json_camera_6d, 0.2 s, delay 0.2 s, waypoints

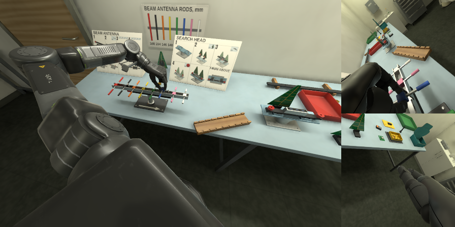R 550 291 34, 2 70 72, 93 -28 25, 30, tips 56 104 75, 27 143 97, 4 153 102, -18 144 97, -40 123 85. L -43 -139 612, 24 64 73, -92 -9 38, 5, tips 15 -32 124, 16 -59 126, 7 -45 63, -10 -43 56, -22 -42 51. Base. Head 45 50. Camera 542, -2 -62 -79
{"right": {"position": [0.550, 0.291, 0.034], "rotation": [-0.377, -0.661, 0.649, 0.926, -0.281, 0.252], "gripper": 0.030, "thumb": [0.056, 0.104, 0.075], "index": [0.027, 0.143, 0.097], "middle": [0.004, 0.153, 0.102], "ring": [-0.018, 0.144, 0.097], "little": [-0.040, 0.123, 0.085]}, "left": {"position": [-0.043, -0.139, 0.612], "rotation": [-0.310, 0.767, -0.562, -0.919, -0.091, 0.383], "gripper": 0.005, "thumb": [0.015, -0.032, 0.124], "index": [0.016, -0.059, 0.126], "middle": [0.007, -0.045, 0.063], "ring": [-0.010, -0.043, 0.056], "little": [-0.022, -0.042, 0.051]}, "base": [0.000, 0.000, 0.000], "head": [0.780, 0.880]}

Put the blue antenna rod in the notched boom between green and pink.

{"right": {"position": [0.551, 0.291, 0.034], "rotation": [-0.381, -0.659, 0.648, 0.924, -0.285, 0.254], "gripper": 0.029, "thumb": [0.056, 0.104, 0.074], "index": [0.027, 0.143, 0.097], "middle": [0.004, 0.153, 0.102], "ring": [-0.018, 0.144, 0.097], "little": [-0.040, 0.123, 0.085]}, "left": {"position": [-0.041, -0.138, 0.612], "rotation": [-0.310, 0.767, -0.562, -0.919, -0.091, 0.383], "gripper": 0.000, "thumb": [0.016, -0.045, 0.120], "index": [0.018, -0.045, 0.120], "middle": [0.007, -0.045, 0.063], "ring": [-0.011, -0.044, 0.055], "little": [-0.021, -0.041, 0.051]}, "base": [0.000, 0.000, 0.000], "head": [0.780, 0.880]}
